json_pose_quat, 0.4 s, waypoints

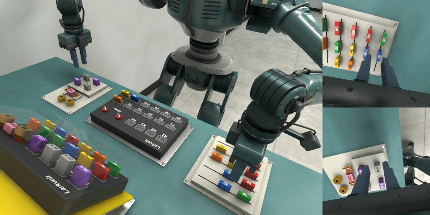R 349 -351 888, 0 0 -100, -100 0 0, 28. L 484 321 890, 0 0 -100, 100 0 0, 22. Base. Camera 815 303 1265, -68 -39 -61, -54 84 7
{"right": {"position": [0.349, -0.351, 0.888], "rotation": [0.002, 0.707, -0.708, 0.000], "gripper": 0.028}, "left": {"position": [0.484, 0.321, 0.890], "rotation": [0.002, 0.708, 0.706, -0.002], "gripper": 0.022}, "base": [0.000, 0.000, 0.000]}

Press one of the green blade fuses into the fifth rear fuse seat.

{"left": {"position": [0.495, 0.357, 0.862], "rotation": [0.001, 0.708, 0.706, 0.001]}}
